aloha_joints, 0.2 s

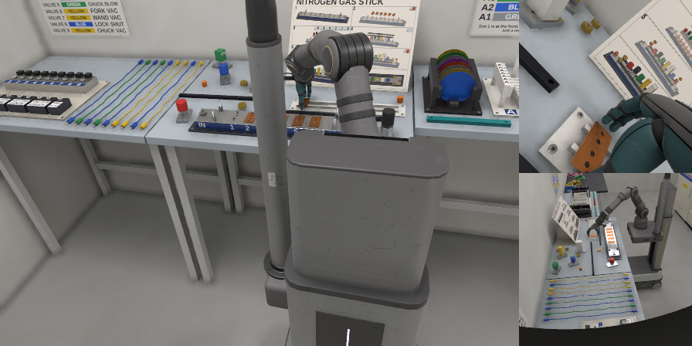R joints -23 24 8 94 -40 34 57, 543 224 873, 2 0 -100, 100 0 2, 66, tips 13 0 104, 18 79 105, 3 79 105. Torso joints 428. Base. Camera -615 -11 1509, 74 27 -62, 27 -96 -9
[-0.407, 0.422, 0.134, 1.638, -0.694, 0.589, 1.000, 0.82, 0.013, 0.000, 0.104, 0.018, 0.079, 0.105, 0.003, 0.079, 0.105, 0.428, 0.000, 0.000, 0.000]

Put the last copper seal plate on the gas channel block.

[-0.413, 0.427, 0.128, 1.645, -0.704, 0.579, 1.014, 0.83, 0.013, -0.001, 0.104, 0.018, 0.079, 0.105, 0.003, 0.079, 0.105, 0.428, 0.000, 0.000, 0.000]
